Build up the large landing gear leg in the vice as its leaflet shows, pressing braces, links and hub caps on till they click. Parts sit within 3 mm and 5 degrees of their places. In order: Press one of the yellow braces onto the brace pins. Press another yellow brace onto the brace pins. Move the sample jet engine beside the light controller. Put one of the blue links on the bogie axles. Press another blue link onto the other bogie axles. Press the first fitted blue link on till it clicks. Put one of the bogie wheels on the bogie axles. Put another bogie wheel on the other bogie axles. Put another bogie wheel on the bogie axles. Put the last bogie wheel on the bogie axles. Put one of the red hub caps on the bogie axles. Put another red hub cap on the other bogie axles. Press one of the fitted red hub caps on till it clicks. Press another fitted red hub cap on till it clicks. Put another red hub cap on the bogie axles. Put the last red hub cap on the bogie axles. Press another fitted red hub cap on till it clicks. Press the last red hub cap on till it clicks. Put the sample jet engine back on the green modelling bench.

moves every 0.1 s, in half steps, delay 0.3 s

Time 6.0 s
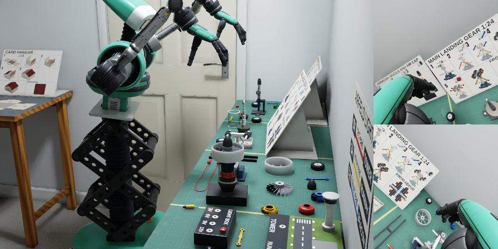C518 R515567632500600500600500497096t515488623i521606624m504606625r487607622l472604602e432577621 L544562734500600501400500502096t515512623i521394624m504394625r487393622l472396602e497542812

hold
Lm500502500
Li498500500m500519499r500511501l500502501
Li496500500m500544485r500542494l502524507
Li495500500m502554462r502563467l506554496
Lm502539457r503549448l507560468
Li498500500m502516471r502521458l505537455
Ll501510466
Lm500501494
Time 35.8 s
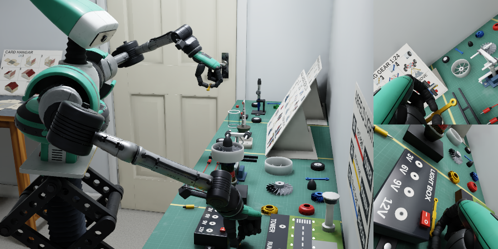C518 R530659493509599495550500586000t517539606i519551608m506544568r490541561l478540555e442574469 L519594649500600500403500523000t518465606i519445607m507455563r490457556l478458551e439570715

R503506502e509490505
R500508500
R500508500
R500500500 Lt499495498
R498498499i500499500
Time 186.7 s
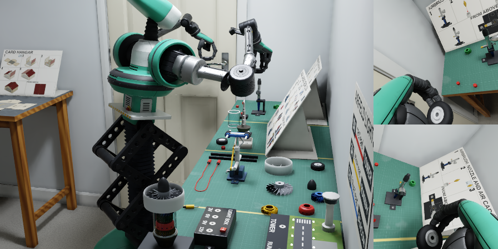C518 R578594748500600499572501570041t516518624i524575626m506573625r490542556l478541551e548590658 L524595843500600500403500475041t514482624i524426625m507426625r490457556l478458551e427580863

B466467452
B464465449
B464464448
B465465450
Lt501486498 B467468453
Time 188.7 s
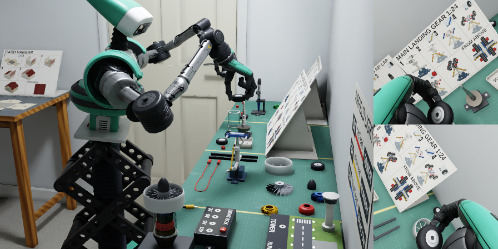C518 R541594615500600500596501526041t516518624i523575625m506573625r490543556l478541551e471589552 L540594725500600501403500525041t515482624i524426625m507426625r490457556l478458551e465580791

B482458454
B485464460
B489471467
B492478476
B495486485
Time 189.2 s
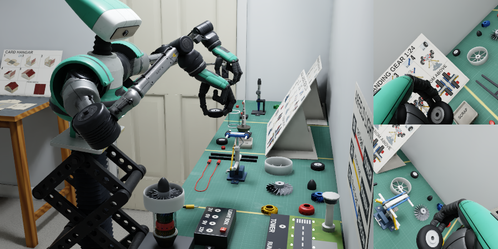C518 R517594570500600500600500508041t516518624i523575625m506573625r490543556l478541551e438589521 L537594678500600501410500543041t515482624i524426625m507426625r490457556l478458551e476580757

hold
hold
hold
hold
hold
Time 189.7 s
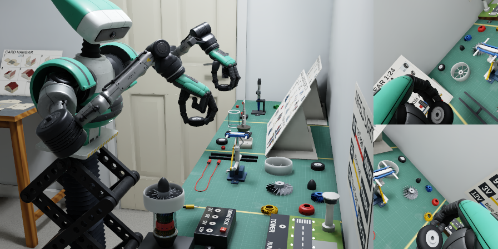C518 R505594553500600500600500500041t515518624i523575625m506573625r490543556l478541551e422589510 L533594659500600501413500550041t515482624i524426625m507426625r490457556l478458551e479580742

R504508501504500498500 L501506488488494509500
R513516506510500497500 L508516483479488517500
R518520509510500497500 L511522483474488520500
R518520509510500497500 L509522482473488522500
R518520509510500497500 L508522481473486522500
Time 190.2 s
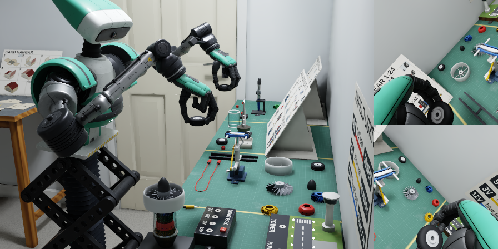C518 R506595554500600501600500500041t516518624i523575625m506573625r490543556l478541551e422590510 L533595659498600498412499548041t515482624i524426625m507426625r490457556l478458551e479580742

R517518508511500496500 L506522479474486520500
R515520507511500496500 L506522482474486520500
R515520507511502496500 L508522483474486520500
R517520508510502497500 L508524481474488520500
R518518509510500497500 L508524481474488520500
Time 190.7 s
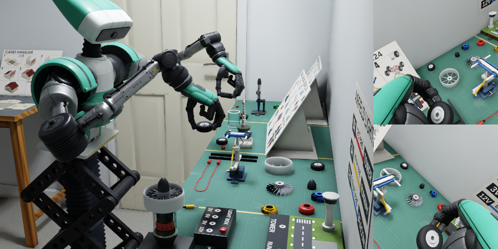C518 R511600557502599510600498501041t516518624i523575625m506573625r490543556l478541551e422593511 L535601653481594472408492538041t515482624i524426625m507426625r490457556l478458551e478584743

R518520509512500497500 L508524481474486520500
R517520508512500497500 L508526481472486519500
R515520510510500497500 L505526481472486519500
R515518510510500497500 L505526481474486520500
R517520508511500496500 L506528482474486520500
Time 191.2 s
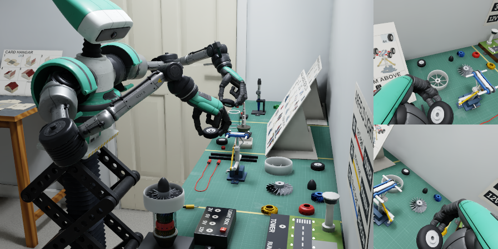C518 R516606559505598520600495500041t515518624i523575625m506573625r490543556l478541551e422596512 L537607647469580448406482529041t515482624i524426625m507426625r490457556l478458551e477588743

R517520508511500496500 L506530479474486520500
R517520508511500496500 L506530479474486520500
R517518508510500497500 L506528479474486520500e498510499
R517520508510502497500 L504528478474486520500e497516498
R517520508511502496500 L503526477474486520500e498520496
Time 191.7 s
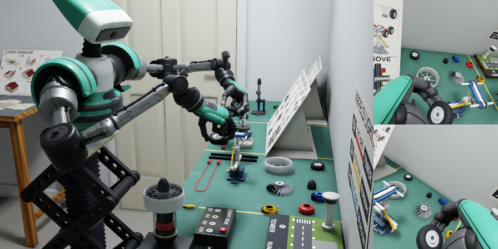C518 R521611562507595530600492499041t515518624i523575625m506573625r490543556l478541551e422600513 L538614640464558427407471523041t515482624i524426625m507426625r490457556l478458551e475592744

R517520508511500496500 L500526474474486520500
R517520508510500497500 L498524470474486520500
R517518508510500497500 L496520463474488520500
R517520508510500497500 L491516457474488520500
R517520508511500496500 L487510455474486520500t502485498m499509497
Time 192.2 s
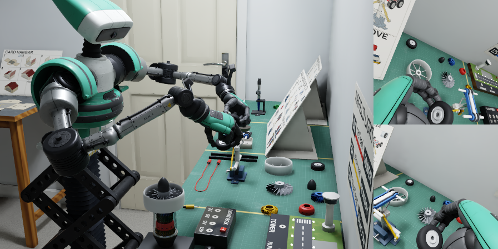C518 R525616565510592539599490498041t515518624i523575625m506573625r490543556l478541551e422604514 L539620633466531411411459520041t515482624i524426625m507426625r490457556l478458551e475597743

R517518508511502496500 L485504455476488517500
R509512505 L489500471487494510500
hold
L500498500
hold
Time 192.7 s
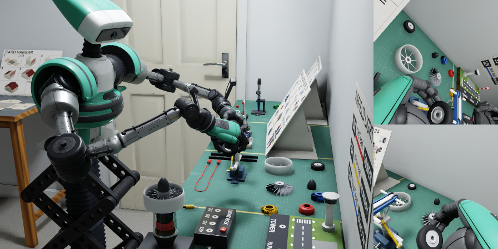C518 R530622567513587548599487497041t515518624i523575625m506573625r490543556l478541551e423608516 L537623622474503404417448521041t516482625i524426625m507427625r490457556l478458551e476604739

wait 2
L500500497t500485497m500508497
R498498499
hold
R500500500500498500500 L500500500
R499500502
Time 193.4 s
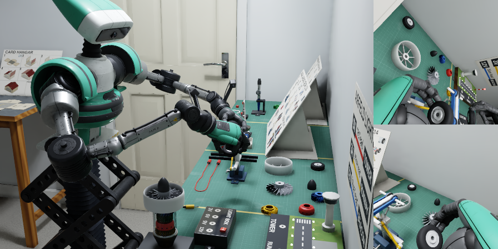C518 R531622567513587548599487496041t515518624i523575625m506573625r490543556l478541551e423609517 L537623620474501403418447521041t516482625i524426625m507427625r490457556l478458551e476605738

hold
L497502495497498500500
L491506488492496501500
L491508485490496503500
hold
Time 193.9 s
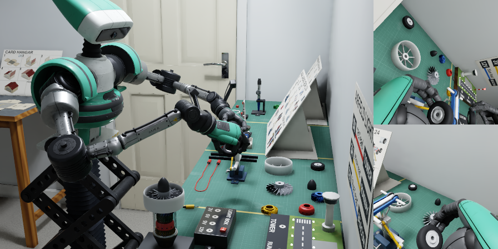C518 R530622567513587548599487497041t515518624i523575625m506573625r490543556l478541551e423609516 L537623620474501403418447521041t516482624i524426625m507427624r490457556l478458551e476605738

L498500499t499485497m499508498
hold
hold
hold
L498500499
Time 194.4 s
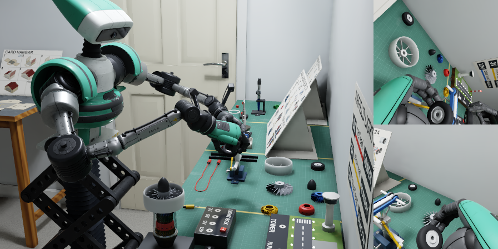C518 R530622567513587548599487497041t515518624i523575625m506573625r490543556l478541551e423609516 L536624618477496403418447522041t515482624i524426625m507426624r490457556l478458551e476607737

L497498495
L497498490
L496498489
L496498489
L496498486
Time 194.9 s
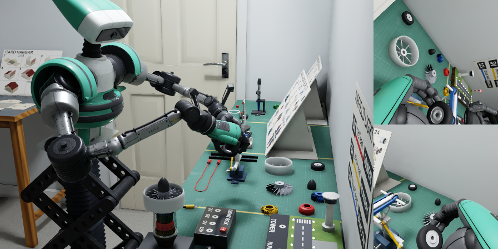C518 R530622567513587548599487497041t515518624i523575625m506573625r490543556l478541551e423609516 L535624617477496403418447522041t514482624i523426625m506426625r490457556l478458551e476607737

L500498500t502486498
L500498503
hold
hold
hold
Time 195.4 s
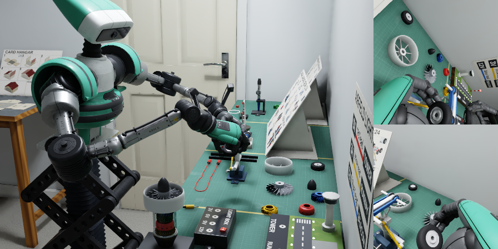C518 R531622568513587548599487497041t515518624i523575625m506573625r490543556l478541551e423609517 L535624617477496403418447522041t514482624i523427625m506426624r490457556l478458551e477607737

hold
L503498510
L504498518
hold
hold
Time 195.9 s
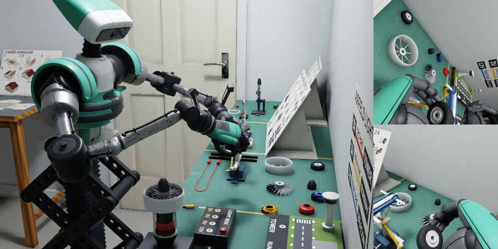C518 R530622567513587548599487497041t515518624i523575625m506573625r490543556l478541551e423609516 L535624617476496403418447522041t515482624i523426625m506426624r490457556l478458551e477607737

hold
L501498498504504498500
L502496497510506497500
L502496494510506497500
L501498493508506499500
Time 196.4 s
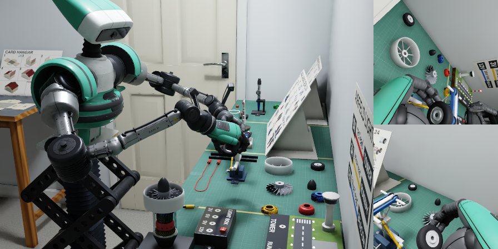C518 R530622567513587548599487497041t515518624i523575625m506573625r490543556l478541551e423609516 L536624619476497403418447522041t515482624i523426625m506426624r490457556l478458551e475607738

L498500496506504499500
hold
hold
L500498500
hold
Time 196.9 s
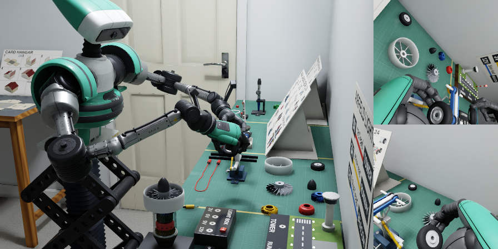C518 R531622567513587548599487497041t515518624i523575625m506573625r490543556l478541551e423609516 L536624618472504404418447522041t515482624i523426625m506426624r490457556l478458551e478606737

hold
L500500497
L498500493
L496498489
L496498489
L496500489t500485498m501507498
L496500489
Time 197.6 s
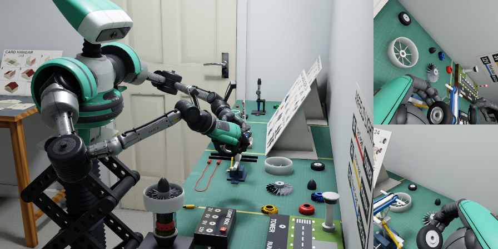C518 R530622567513587548599487497041t515518624i523575625m506573625r490543556l478541551e423609516 L536624617472504404418447522041t515482624i523426625m506426624r490457556l478458551e478606736

L496500489
L497498490
L497498490
L497500488
L497500488
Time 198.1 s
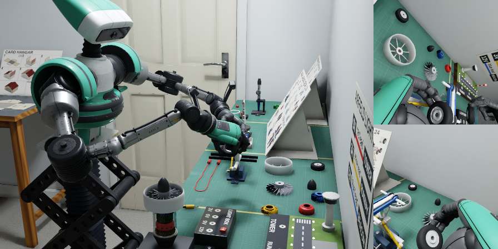C518 R530622567513587548599487497041t515518624i523575625m506573625r490543556l478541551e423609516 L535624614472504404418447522041t514482624i524426625m507426624r490457556l478458551e479606735

L497500490
L497500490
L496500489
L497500490
hold
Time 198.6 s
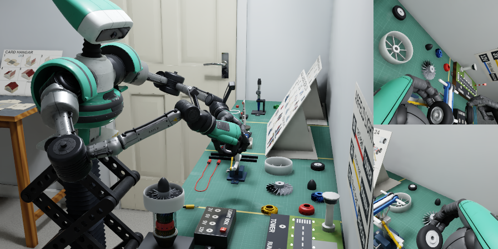C518 R530622567513587548599487497041t515518624i523575625m506573625r490543556l478541551e423609516 L534624611472504404418447522041t514482625i524426625m507426624r490457556l478458551e481606733

L500500500
hold
hold
hold
L498500499
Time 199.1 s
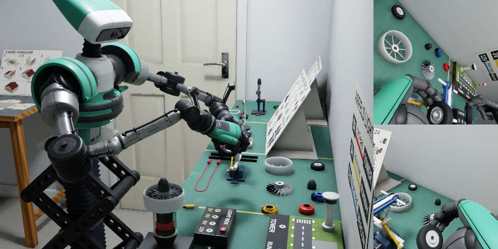C518 R530622568513587548599487497041t515518624i523575625m506573625r490543556l478541551e423609517 L534624610472504404418447522041t514482625i524427625m507426624r490457556l478458551e481606733

hold
Lt501490499i499503500m500505499
Lt500498500i500501500m500501500
Lt500501500i500499500m500499500
Lt500501500i500499500m500499500
Lt500502500i500498500m500498500
Lt500502500i500497500m500498500
Lt500506500i500494500m500494500r500501502l500501501
Lt500504500r500503503l500500503
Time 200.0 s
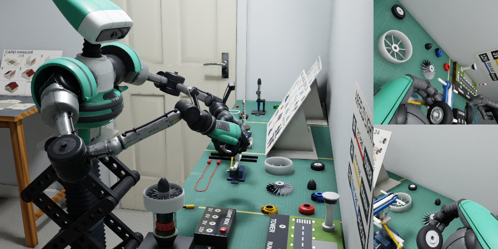C518 R530622567513587548599487497041t515518624i523575625m506573625r490543556l478541551e423609516 L534624610472504404418447522044t514484625i524425625m507425625r490457556l478458551e481606733

Rt500515498i500492499 Li500496500r500502506l500501503
Lr500501504l501503504
Lt501500500m499499501l501502504
Lr500500502l501501503
Rt500512498i499493499m500494498
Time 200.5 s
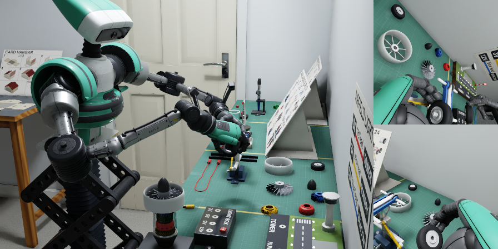C518 R530622567513587548599487497041t515518624i524575625m506573625r490543556l478541551e423609516 L534624610472504404418447522055t514489625i524418625m507419625r490460561l478459554e481606733

Rt501511498i499494499m500495498 Lr500500502l500500502
Lr500500502
Rt501512498 Lr500500502
Rt501514498i499493499m500494499 Lr500500502
Rt501515498i499492499m500493499
hold
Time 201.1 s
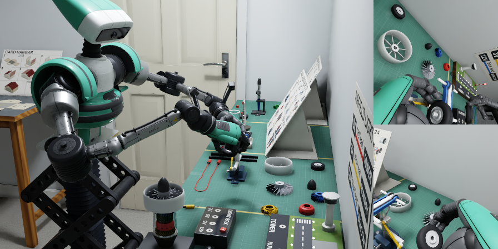C518 R530622567513587548599487497042t515518624i524575625m506573625r490543556l478541551e423609516 L534624610472504404418447522056t515489625i524418625m506418626r490460564l479461559e481606733

Rm500493498 L499498502
Rt502512498i499493499m500494498
Rt502511498i499494499m500495498
hold
hold
